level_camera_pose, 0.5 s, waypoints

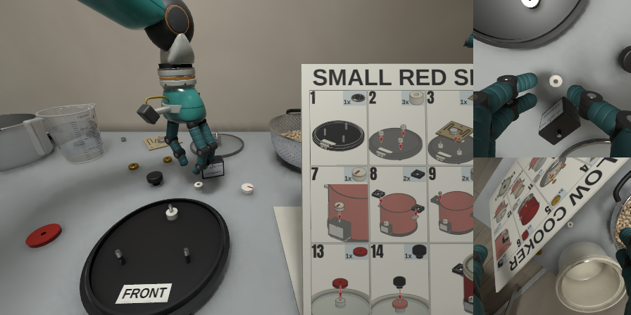R 375 -26 242, 0 100 0, -71 0 71, 126, tips 0 -75 146, 12 74 147, -12 74 147. L -94 192 329, 3 100 -3, -85 4 53, 29, tips 0 24 146, 12 -23 147, -12 -23 147. Base. Head 0 29. Camera 273, 0 48 88, 100 0 0
R594493310500600500429500571126t500500500i500500500m500500500 L477548332503600497415504553029t500500500i500500500m500500500 B500500500 E500500

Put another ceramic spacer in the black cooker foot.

L478552337503600498411504545030
